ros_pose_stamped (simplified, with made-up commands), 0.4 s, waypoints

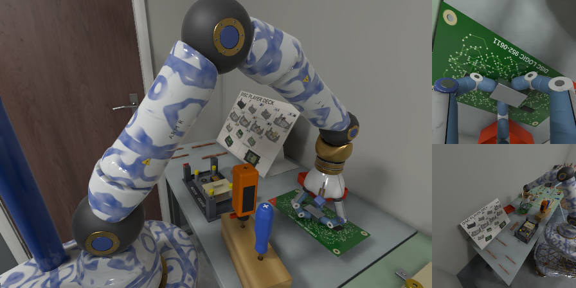R 502 -155 39, 1 0 -100, 17 99 0, 29, tips 0 -22 131, 20 9 132, -21 10 132. Base. Camera 38 -328 437, 56 73 -40, 79 -61 0
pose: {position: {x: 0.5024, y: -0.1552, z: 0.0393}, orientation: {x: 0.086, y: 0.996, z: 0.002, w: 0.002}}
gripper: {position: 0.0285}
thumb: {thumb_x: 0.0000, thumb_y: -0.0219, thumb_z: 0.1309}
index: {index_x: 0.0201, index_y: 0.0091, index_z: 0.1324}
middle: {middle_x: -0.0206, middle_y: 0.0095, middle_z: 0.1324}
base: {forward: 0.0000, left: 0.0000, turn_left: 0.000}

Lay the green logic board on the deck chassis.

pose: {position: {x: 0.4810, y: -0.0765, z: 0.0853}, orientation: {x: 0.086, y: 0.996, z: -0.002, w: 0.001}}
gripper: {position: 0.0137}
thumb: {thumb_x: 0.0000, thumb_y: -0.0157, thumb_z: 0.1275}
index: {index_x: 0.0037, index_y: 0.0044, index_z: 0.1223}
middle: {middle_x: -0.0046, middle_y: 0.0042, middle_z: 0.1232}
base: {forward: -0.0002, left: -0.0007, turn_left: 0.000}
